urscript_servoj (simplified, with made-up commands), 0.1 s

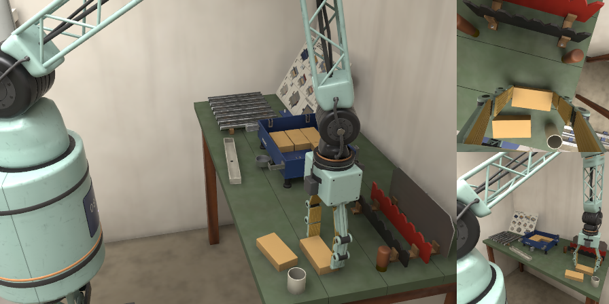R joints 14 53 115 0 12 -22, 698 -168 40, 0 0 -100, 14 -99 0, 109. Torso joints 227. Base. Camera 337 -987 795, 13 86 -49, 99 -17 -3
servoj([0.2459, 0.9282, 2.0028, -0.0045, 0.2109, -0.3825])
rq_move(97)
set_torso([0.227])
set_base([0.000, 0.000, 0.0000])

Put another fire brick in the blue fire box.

servoj([0.2446, 0.9190, 2.0070, -0.0053, 0.2157, -0.3803])
rq_move(110)
set_base([0.000, 0.000, 0.0001])
